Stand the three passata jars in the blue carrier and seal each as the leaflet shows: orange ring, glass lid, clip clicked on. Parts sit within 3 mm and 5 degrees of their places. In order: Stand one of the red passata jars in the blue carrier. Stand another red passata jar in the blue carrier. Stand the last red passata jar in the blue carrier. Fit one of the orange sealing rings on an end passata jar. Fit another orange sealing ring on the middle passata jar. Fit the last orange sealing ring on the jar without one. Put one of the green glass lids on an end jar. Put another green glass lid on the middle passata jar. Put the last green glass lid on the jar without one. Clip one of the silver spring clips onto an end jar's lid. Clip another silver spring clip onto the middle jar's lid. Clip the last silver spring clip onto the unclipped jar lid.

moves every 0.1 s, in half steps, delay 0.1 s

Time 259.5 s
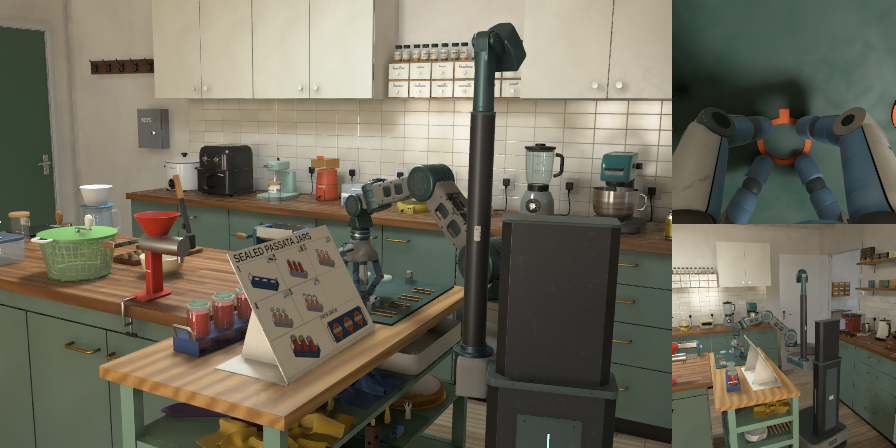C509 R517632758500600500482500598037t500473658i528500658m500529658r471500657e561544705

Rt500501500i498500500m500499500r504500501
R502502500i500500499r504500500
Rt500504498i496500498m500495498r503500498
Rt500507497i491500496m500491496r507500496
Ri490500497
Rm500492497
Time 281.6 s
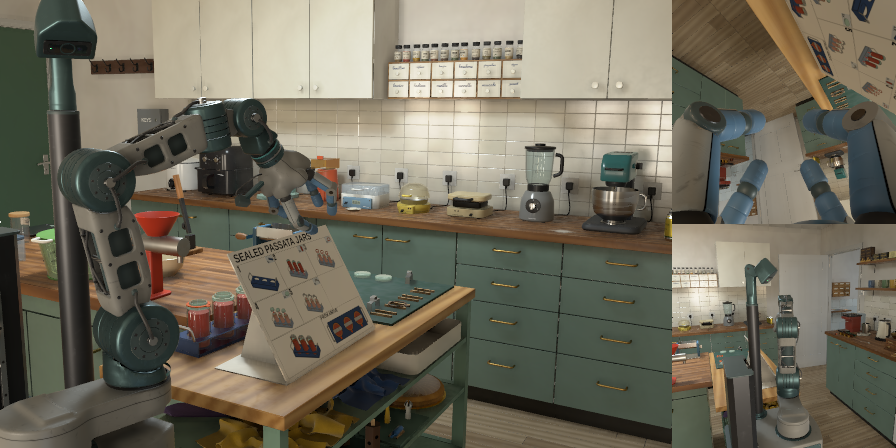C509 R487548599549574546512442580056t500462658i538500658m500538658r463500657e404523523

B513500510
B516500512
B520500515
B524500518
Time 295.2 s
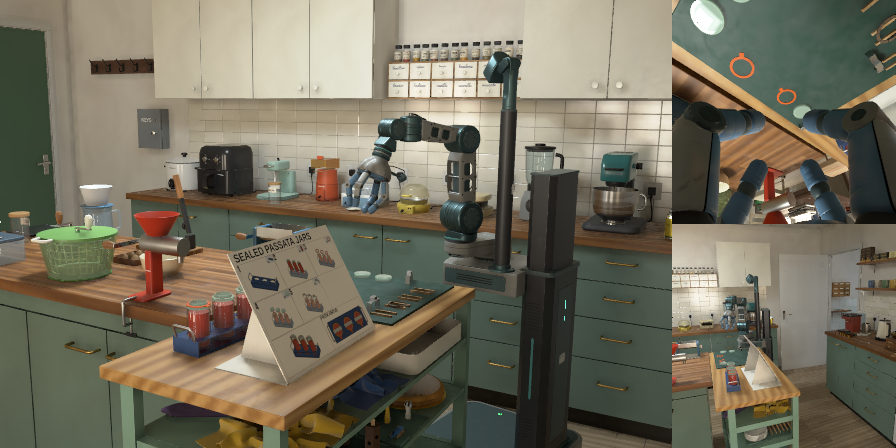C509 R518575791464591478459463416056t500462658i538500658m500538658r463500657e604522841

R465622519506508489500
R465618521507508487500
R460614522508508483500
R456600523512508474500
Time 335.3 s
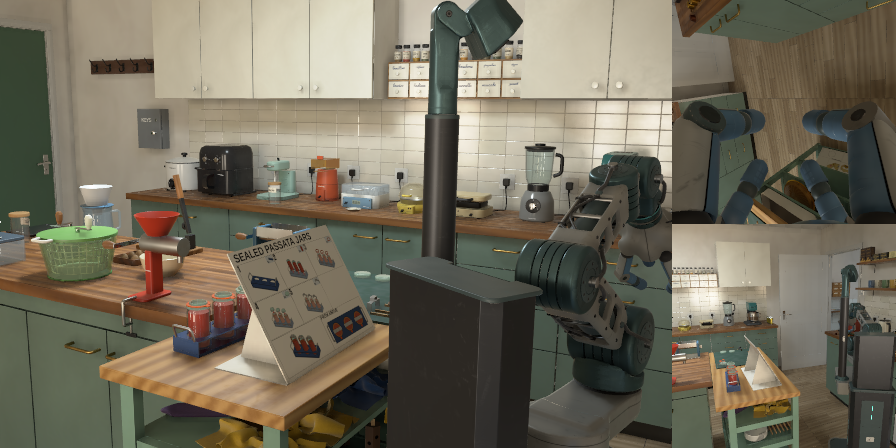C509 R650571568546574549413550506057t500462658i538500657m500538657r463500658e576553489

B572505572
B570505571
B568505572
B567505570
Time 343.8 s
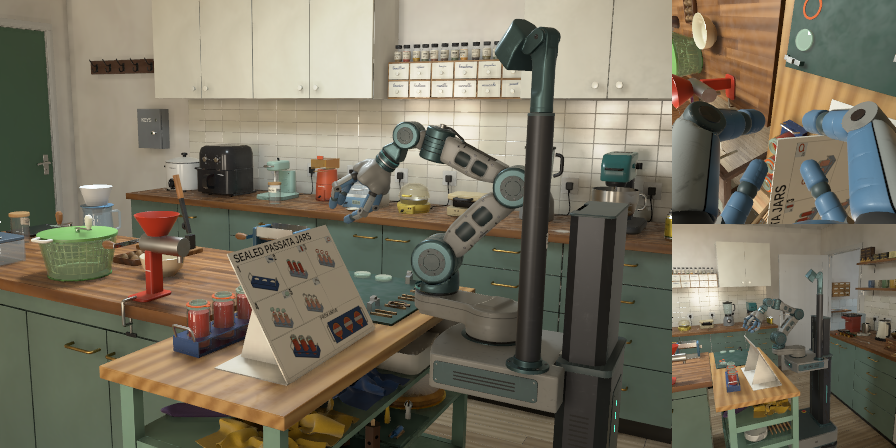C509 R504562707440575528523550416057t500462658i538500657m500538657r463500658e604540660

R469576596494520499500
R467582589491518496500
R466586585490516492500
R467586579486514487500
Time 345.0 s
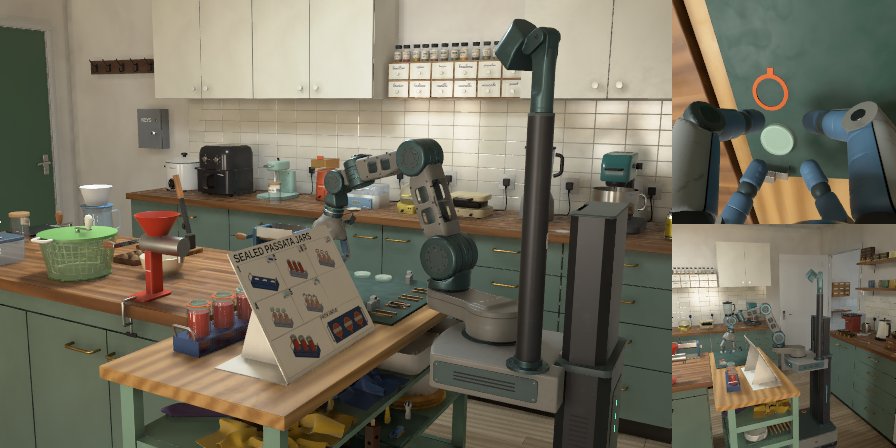C509 R488614758483598511506512401057t500462658i538500657m500538657r463500658e550529704

R485556544488504481500
R489542534492502488500
R491528523497502495500
R496514511
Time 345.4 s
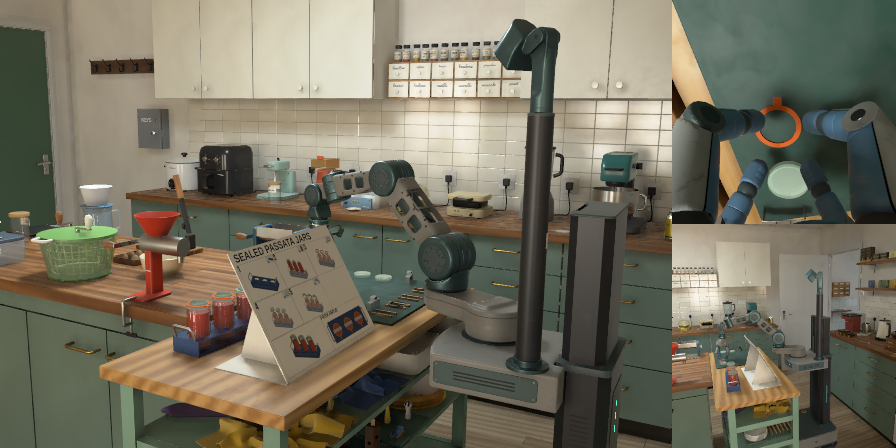C509 R485627768499600500503500400057t500462658i538500657m500538657r462500658e535544718

R497504503502500500500
R500500500
hold
R500500500
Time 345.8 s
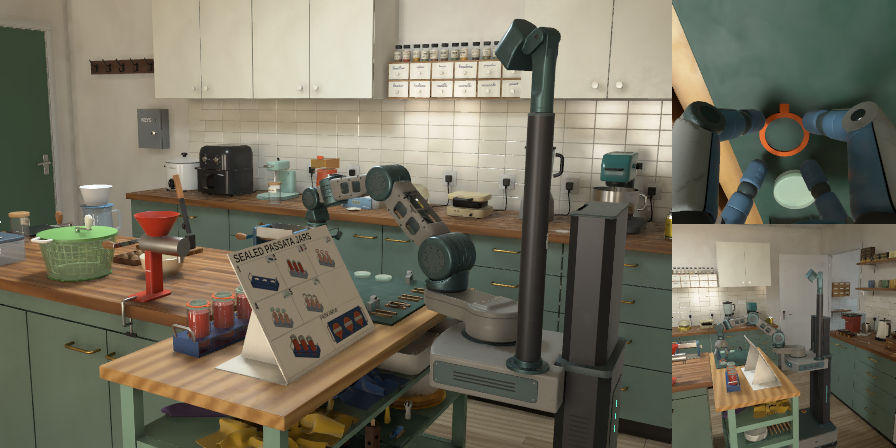C509 R485629769500600500503500400057t500462658i538500657m500538657r462500658e534546719

R500506500
R500514500
R500518500
R500514500
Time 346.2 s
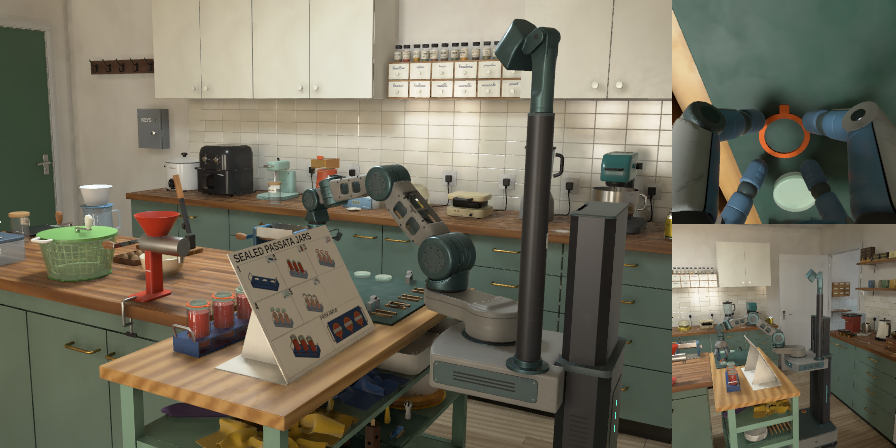C509 R485630769500600500503500400057t500462658i538500657m500538657r462500658e534546719

R500508500
hold
hold
Rt500505500i495500500m500495500r505500500
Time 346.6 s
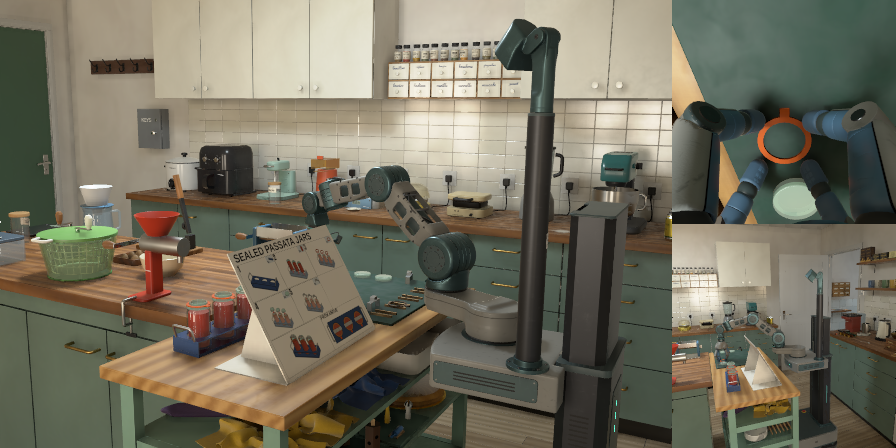C509 R484632769500600500503500400057t500462658i537500657m500538657r462500658e533546720

hold
Rt500505500r505500500
Rt500505500i495500500m500495500r505500500
Rt500505500i495500500m500495500r505500500
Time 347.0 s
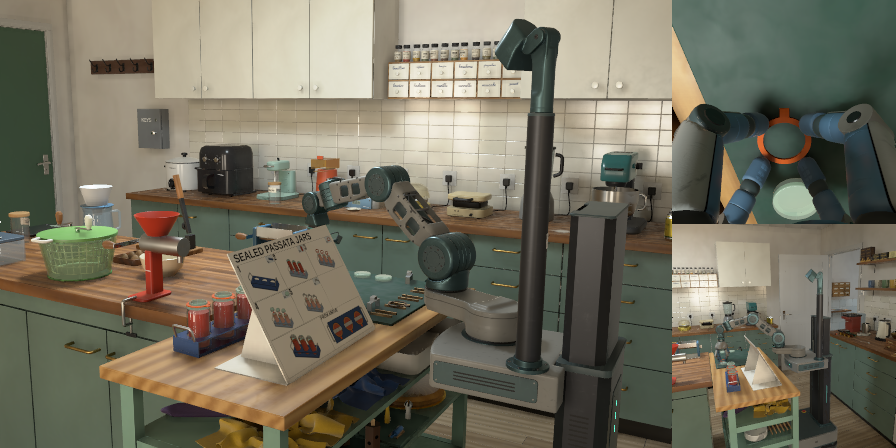C509 R485632769500600500503500400047t500467658i533500657m500533657r467500658e533546720

Rt500505500i495500500r505500500
Rt500505500i495500500m500495500r505500500
Rt500506500i495500500m500495500r505500500
Rt500506500i495500500m500495500r506500500
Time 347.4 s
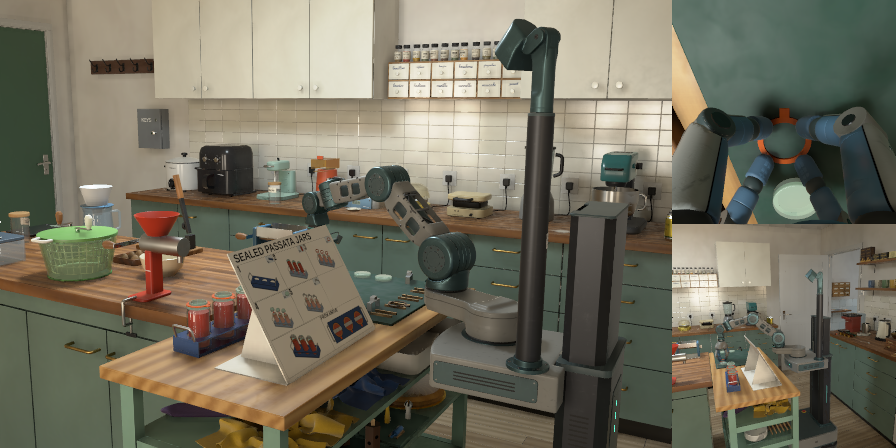C509 R485632769500600500503500400037t500472658i529500658m500528657r472500658e533546720

Rt500506500i494500500m500495500r506500500
Rt500501500i498500500m500500499r501500500
Rt500505497i495500497m500495497r506500497
Rt500506497i492500496m500492497r509500496
Rm500492497
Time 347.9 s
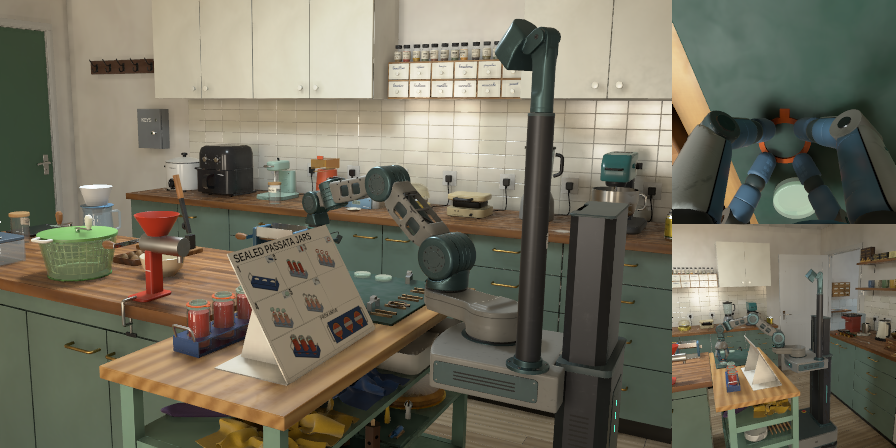C509 R485632769500600500503500400031t500476658i526500658m500526657r475500658e533546720

hold
Rr507500497
hold
hold
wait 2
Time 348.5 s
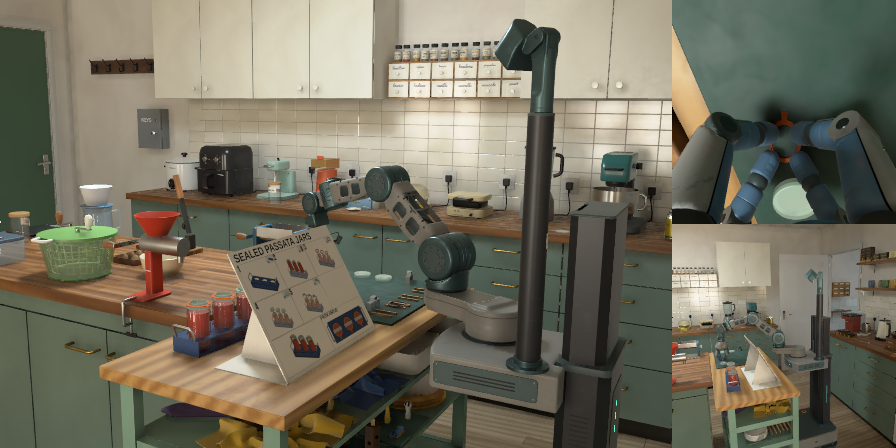C509 R484632769500600500503500400022t500480656i521500656m500521656r480500656e533546720

R500482500
R500464498
R496450489502506502500
R489444475504510509500
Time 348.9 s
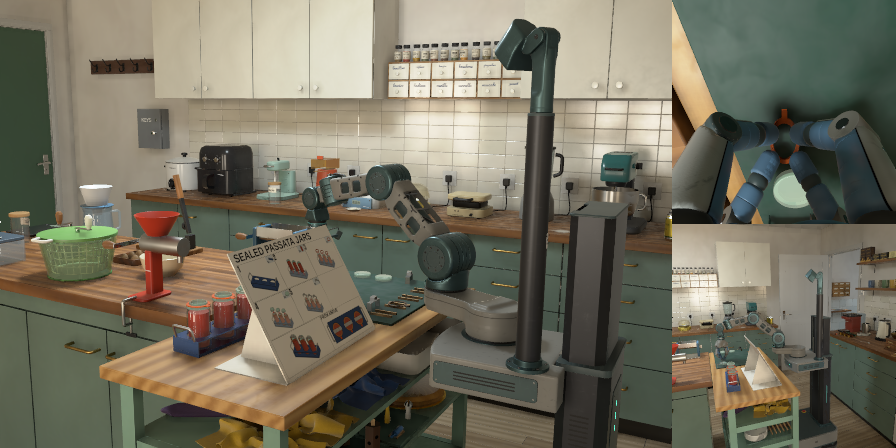C509 R485627769499600500502500400022t500480656i521500656m500521656r480500656e534545719

R481432457507516516500
R476420442508524520500
R471416433507528524500
R468416430505530524500
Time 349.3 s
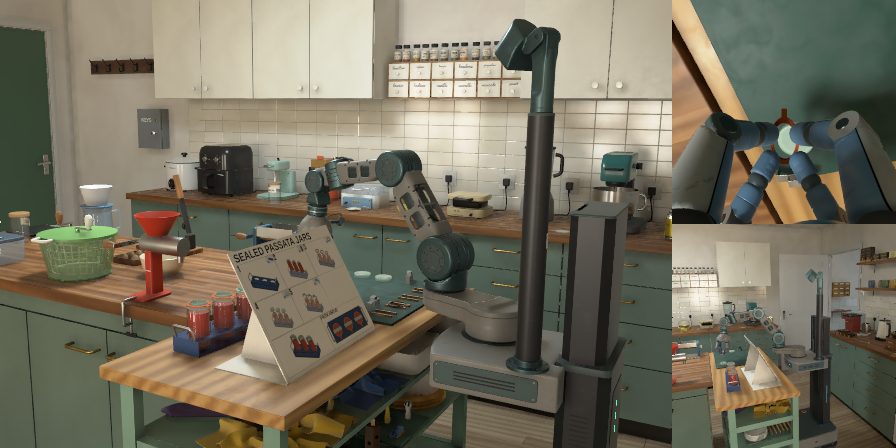C509 R480614761490599506490505401022t500480656i521500656m500521656r480500656e540535709

R466418427501532523500
R465422425497534522500
R466426421493538521500
R462430418490540518500
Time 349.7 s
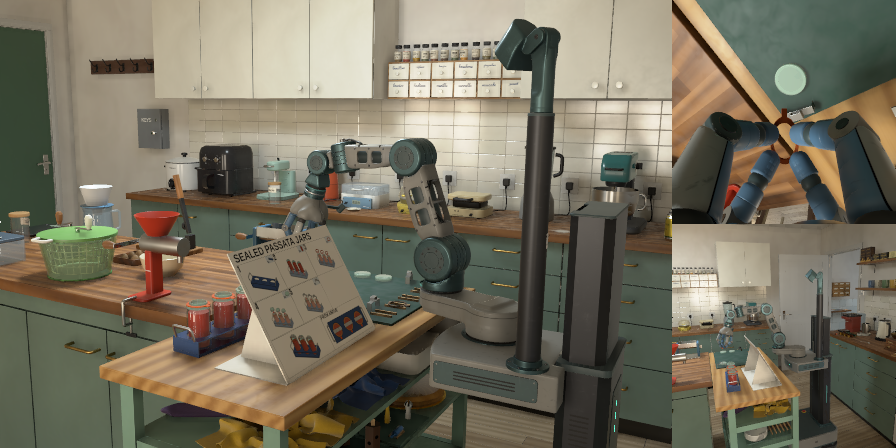C509 R472594743473595513462502407022t500480656i521500656m500521656r480500656e548526695

R461436416485542515500
R459444414481544510500
R458456411478546506500
R455470406477546501500
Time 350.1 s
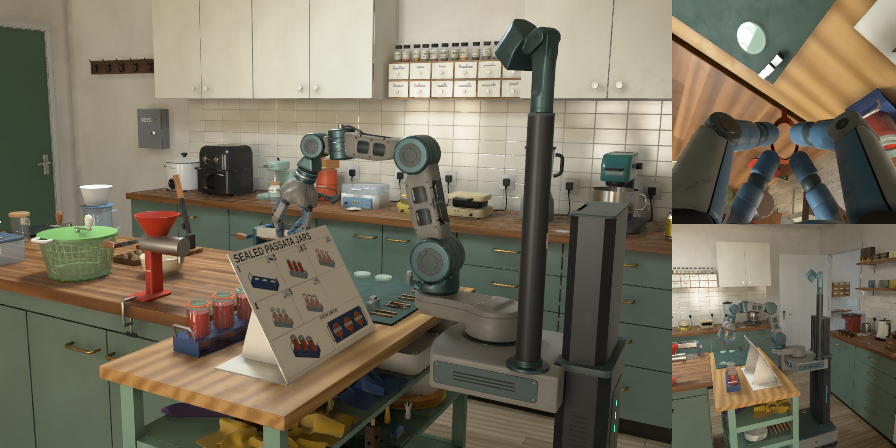C509 R463581725468594513435488425022t500480656i521500656m500521656r480500656e549524685

R457488405477546495500
R457504403478544487500
R459522405481542482500
R458540409484538478500
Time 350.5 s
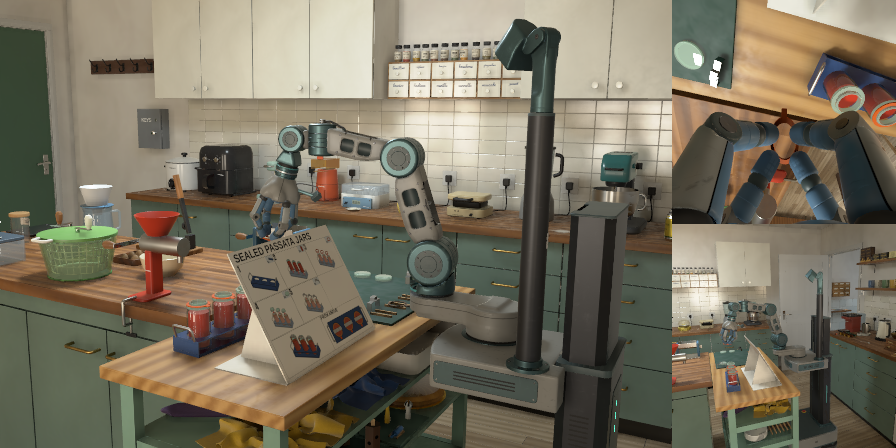C509 R454579704476597507413482454022t500480656i521500656m500521656r480500656e539525679

R461556416487532475500
R463566427489528475500
R465568441492520480500
R470562459495512487500
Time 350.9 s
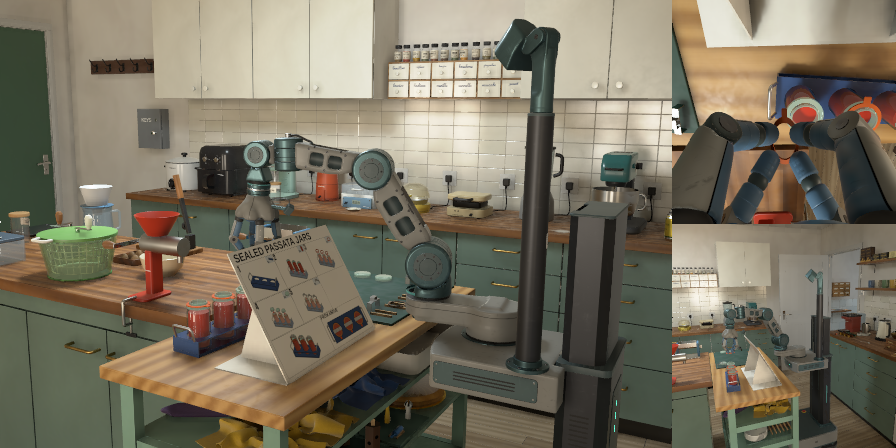C509 R446592687495600502403496477022t500480656i521500656m500521656r480500656e521532672

R478548477497506493500
R484534488
R493516496
R498504500
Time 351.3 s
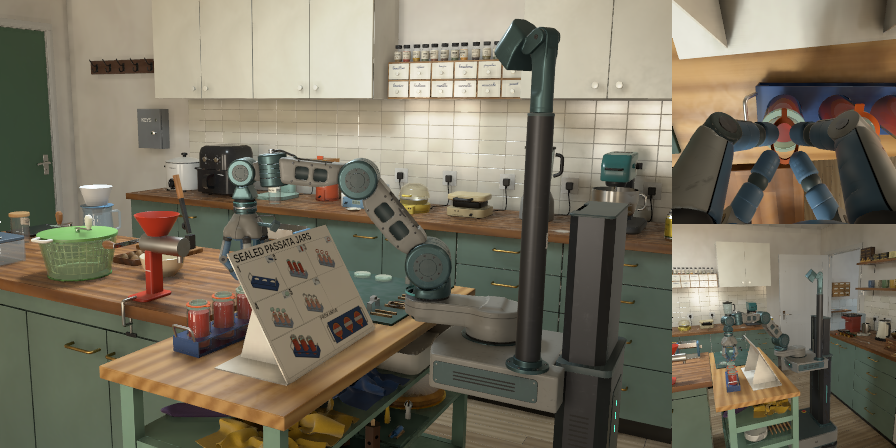C509 R441601682500600500402500481022t500480656i521500656m500521656r480500656e513538671

hold
hold
R502502502
R503506505
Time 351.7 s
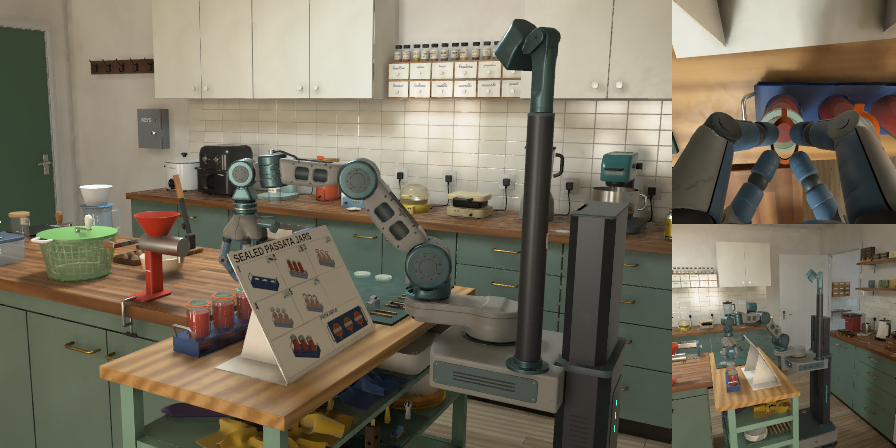C509 R441601682500600500402500481022t500480656i521500656m500521656r480500656e513538671

R503510503
R502514502
R500512500
R502508500
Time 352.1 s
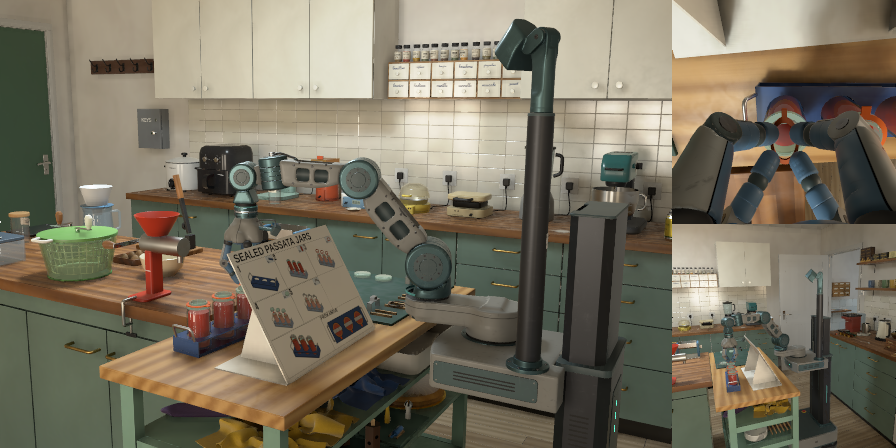C509 R442603683500600500402500481022t500480656i521500656m500521656r480500656e513538672

hold
Rr502500499
Rt500500499i499500500m500499500r500500499
Rt500497501i502500501m500502501r497500501
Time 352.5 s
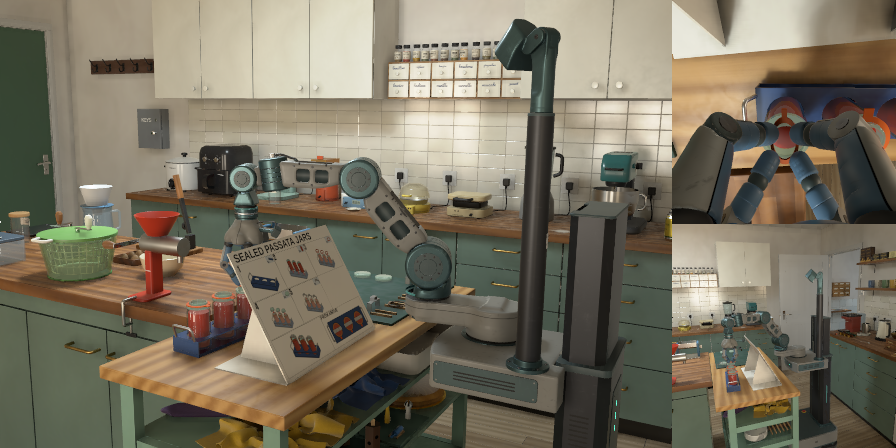C509 R442604683500600500402500481022t500480656i521500656m500521656r480500656e513537672

Rt500495501i505500502m500504502r494500502
hold
Rt500497501i505500502m500504502r494500502
Rt500495500i509500501m500507501r491500501
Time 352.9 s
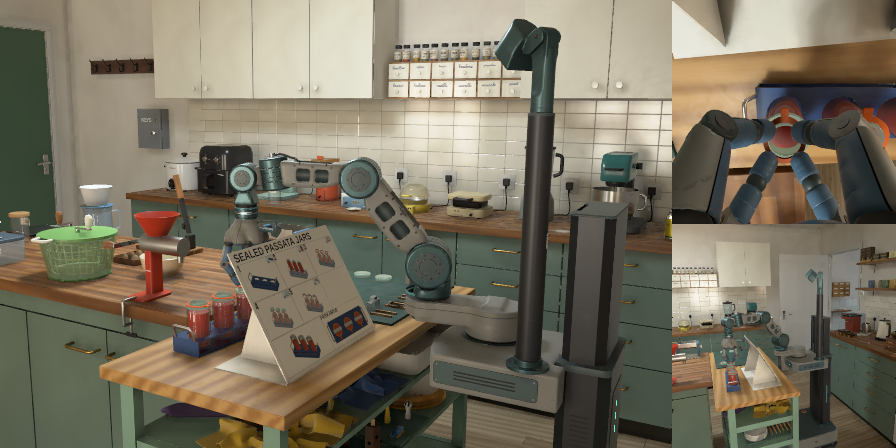C509 R442604683500600500402500481029t500475657i523500657m500523657r477500657e513537672

Ri509500501m500508501r491500501
R498504500i509500501m500509501r496500500
Ri504500501m500507501
R500500500t500495500i503500500m500505500r497500500
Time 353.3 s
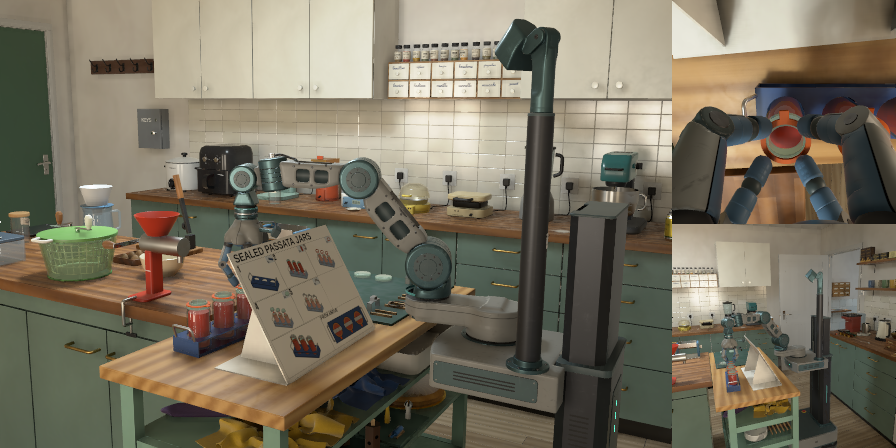C509 R442605683500600500402500481041t500471657i532500658m500531658r469500658e513538672

Rm500502500
hold
Rr499500500
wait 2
R500482500
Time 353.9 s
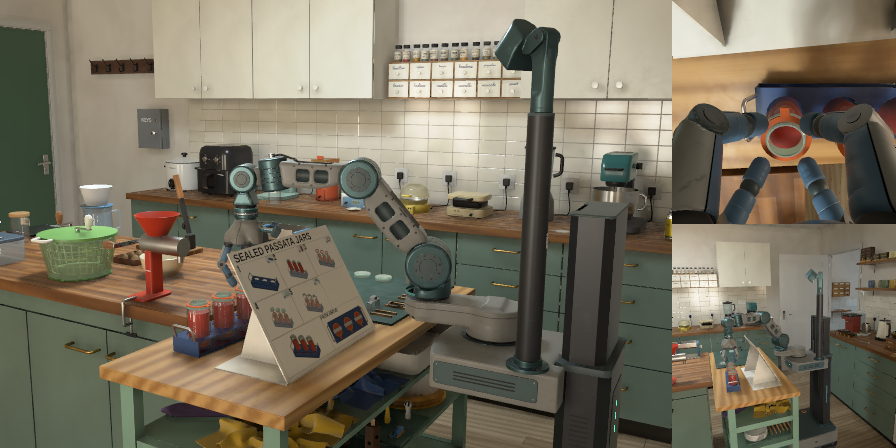C509 R442604683500600500402500481049t500466657i534500658m500534658r466500658e513538672

R502458500t500494500i506500500m500506500r494500500
R513432497t500491500i509500500m500509500r491500500
R527416498
R548414514501500504500t500496500
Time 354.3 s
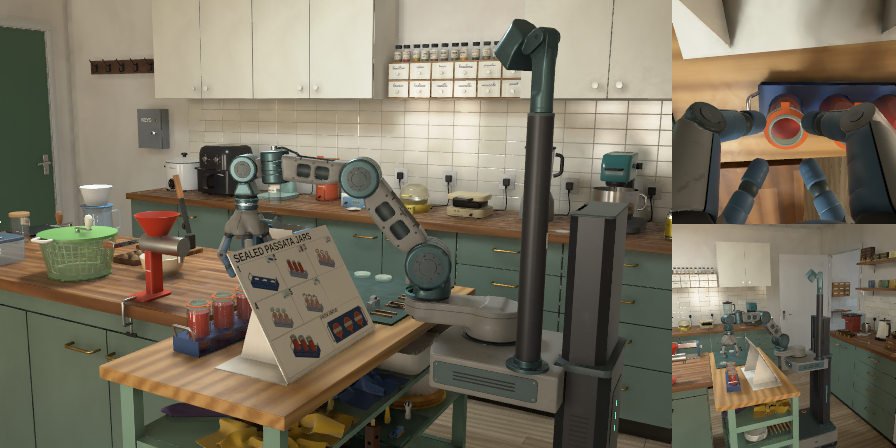C509 R443596683500600500402500481057t500461657i538500658m500538658r462500658e514537671

R563422538504500511500e573452503
R568430566505500515500e583456503
R560436582506500520500e581466515
R555446598508500520500e577476533
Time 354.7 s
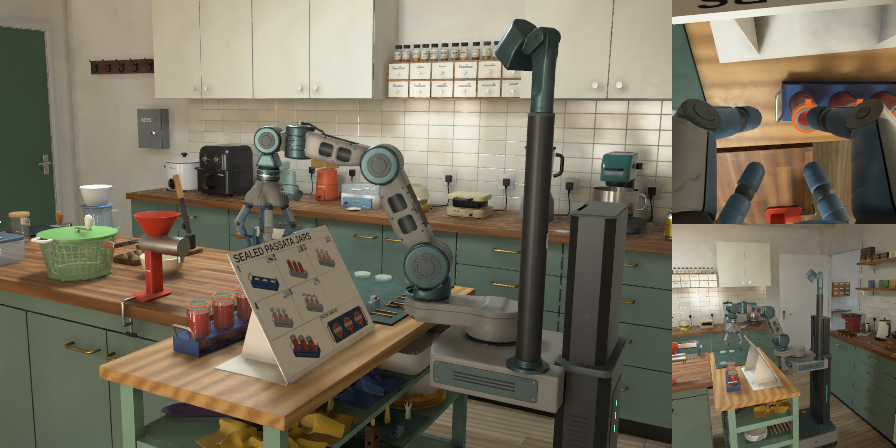C509 R455579690492600502402492481066t500457657i543500658m500543658r458500658e528528671

R557456608508502520500e574484545
R561468609508500518500e570488544
R563478609507500516500e563490538
R566492610508500512500e555492530
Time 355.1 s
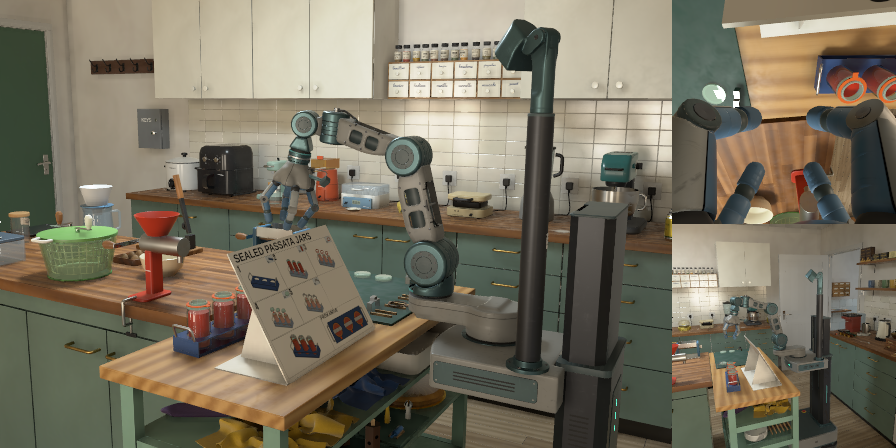C509 R467569712477597508404479480066t500457657i543500658m500543658r457500658e545524679

R568506611508502510500
R573518608507502506500
R576526606506502501500
R576534604507502497500
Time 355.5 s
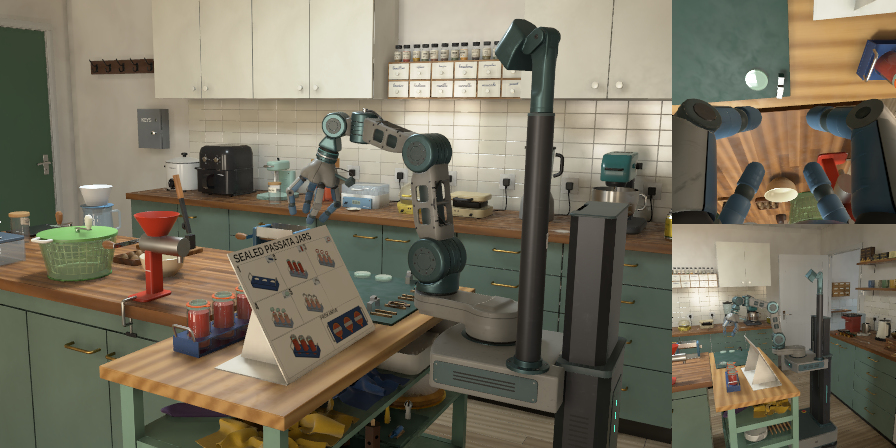C509 R479569733470594513406473479066t500457657i543500658m500543658r457500658e556523684

R575542600505502495500
R574550595504500493500
R573556597500502492500
R572558595498502489500
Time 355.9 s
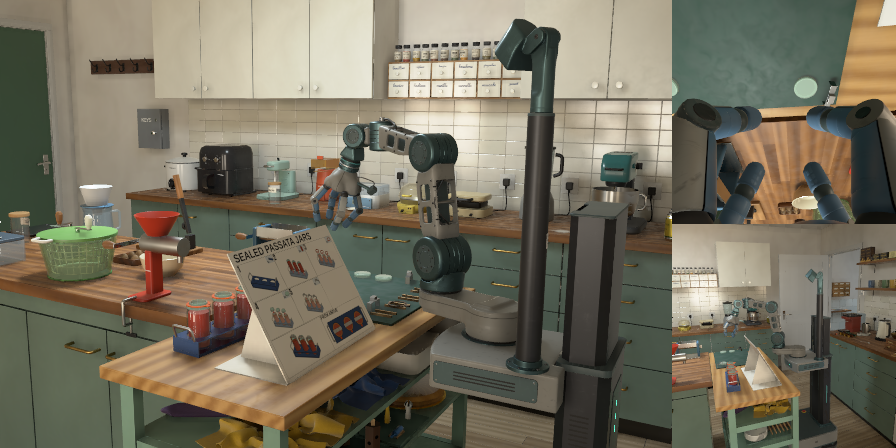C509 R498579757473595517405476478066t500457657i543500658m500543658r457500658e560523691

R571562591499502487500
R569566588495500487500
R565568588493500486500
R565572588493502484500
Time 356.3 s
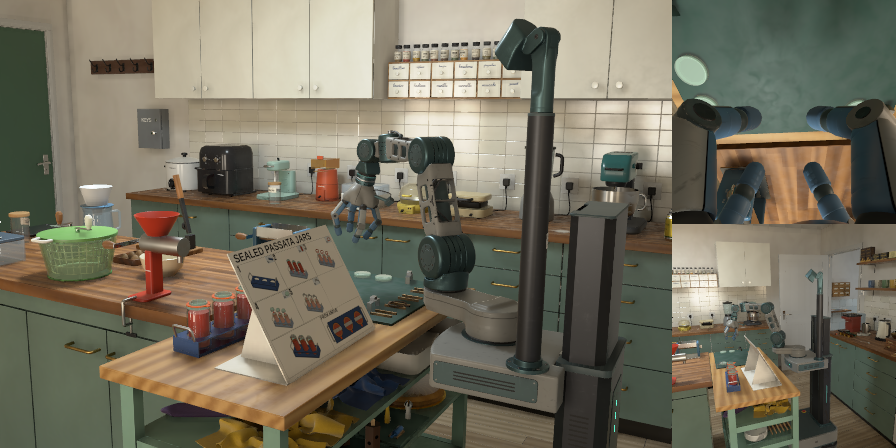C509 R514592777481597514404484479066t500457657i543500658m500543658r457500658e560526705

R562572585491502484500
R558572582491500484500
R557574580491500486500
R549566570492500488500
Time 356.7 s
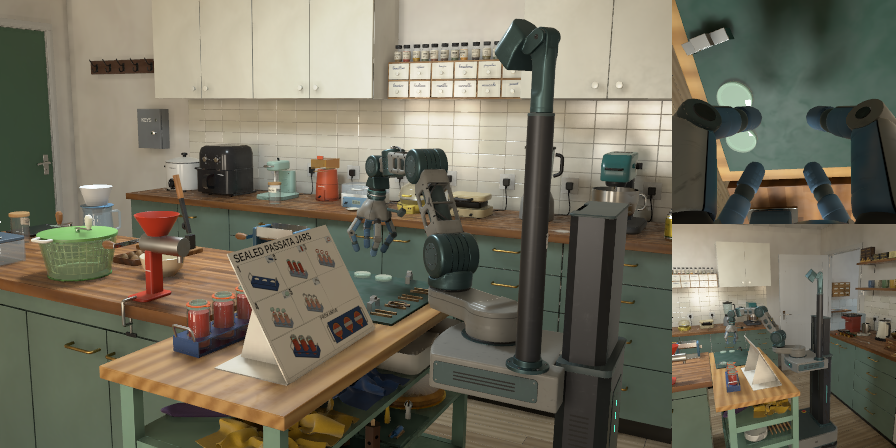C509 R527606793490599507402492480066t500457657i543500658m500543658r457500658e560536725

R539554557494502491500
R526538540497502493500
R515526526499500496500
R508512512
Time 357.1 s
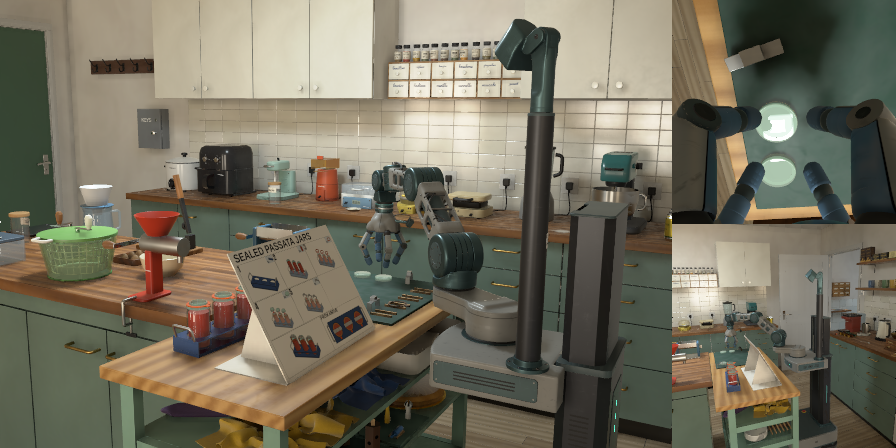C509 R538620807499600500402499481066t500457657i543500658m500543658r457500658e560549739

hold
hold
hold
hold
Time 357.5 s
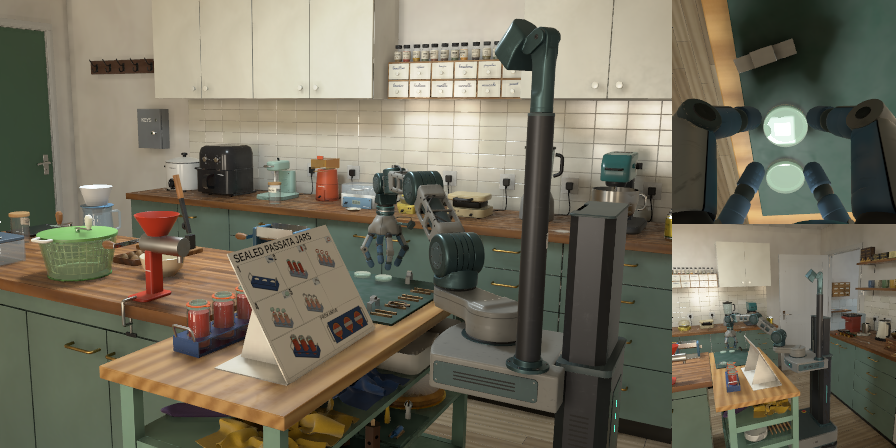C509 R539621809500600500402500481066t500457657i543500658m500543658r457500658e560551740

hold
R498506500
R498514498
R500526498
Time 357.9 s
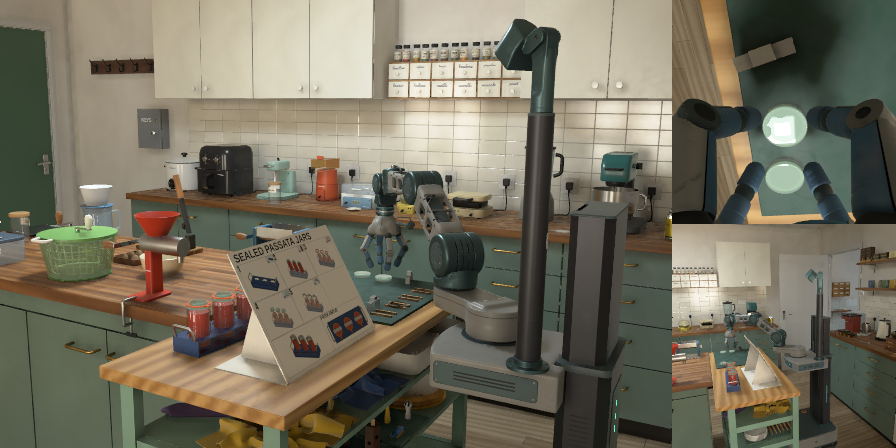C509 R539622809500600500402500481066t500457657i543500658m500543658r457500658e560551740

R500532500
R500536500
R500532500
R500524500
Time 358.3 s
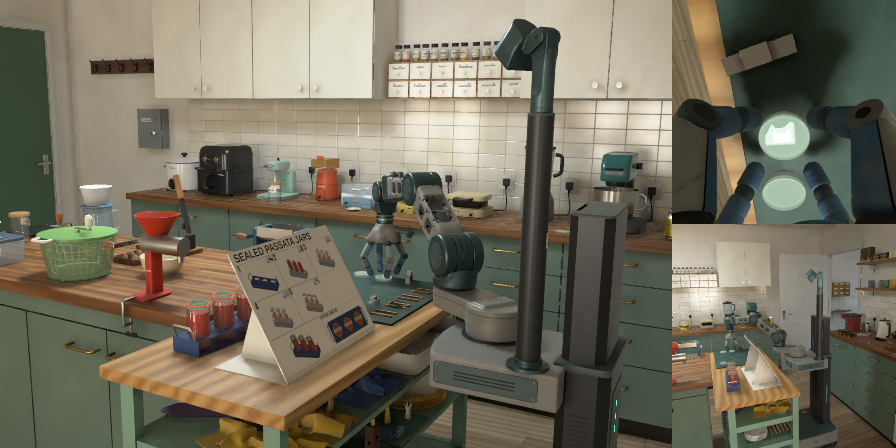C509 R539629809500600500402500481066t500457657i543500658m500543658r457500658e560552740

R500514500
R500506500
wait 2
Rt500505500i495500500m500494500r506500500
hold
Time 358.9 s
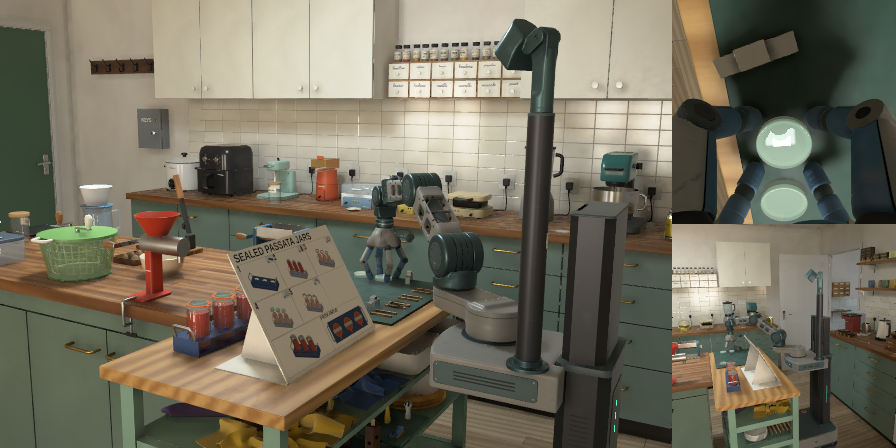C509 R539632809500600500402500481066t500457657i543500658m500543658r457500658e559553741

Ri495500500
Rt500505500i495500500m500494500r506500500
R500502500500500498500t500505500i495500500m500494500r506500500
Ri495500500m500494500r506500500
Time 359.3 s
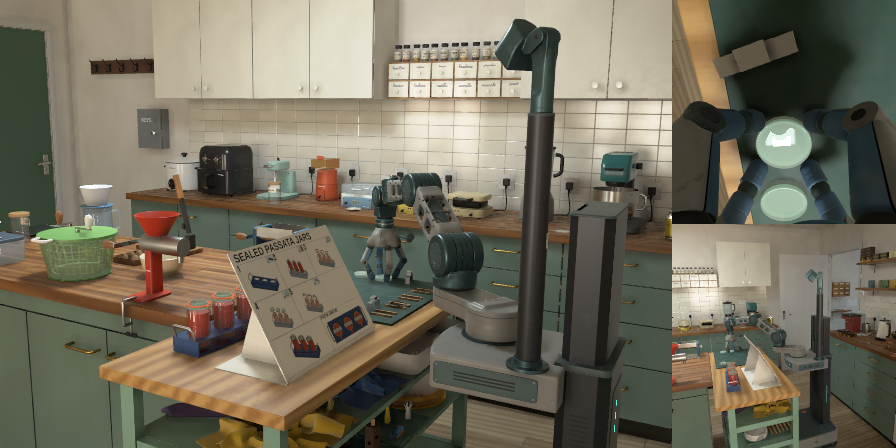C509 R539632809500600500402500481056t500462657i538500658m500538658r463500658e559553741

Rt500501500i497500499m500496499r504500499
Rt500504498i492500497m500491497r508500497
Rt500505498i491500497r509500496
Ri492500497
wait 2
R502484498
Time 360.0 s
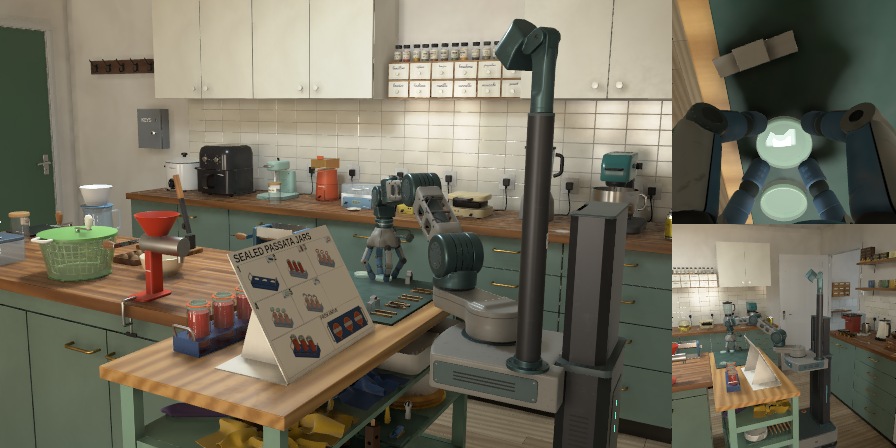C509 R538632809500600500402500481051t500465657i536500657m500535658r465500657e559553741

R502466492500500500500
R493454476505500503500
R483450455509500506500
R466438440514500509500
